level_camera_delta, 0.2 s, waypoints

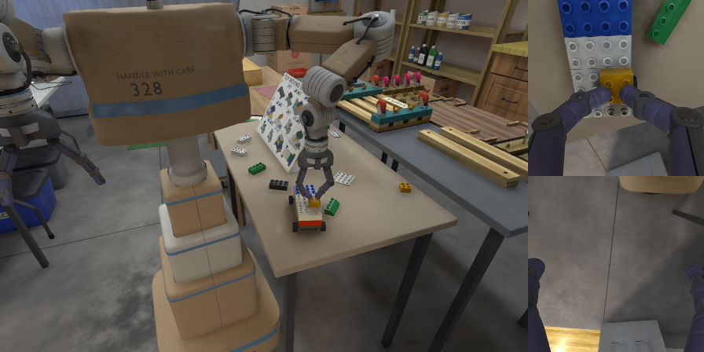R -390 298 442, 0 100 0, 93 0 38, 126, tips 0 -74 146, 0 74 147. L 125 499 672, 2 100 -1, 100 -2 2, 7, tips 0 11 145, 0 -12 145. Base. Camera 604, -2 54 84, 100 3 0

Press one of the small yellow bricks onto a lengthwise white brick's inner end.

R501499500500500500500 L500503501500500500493t500485493i500524489 B500500500
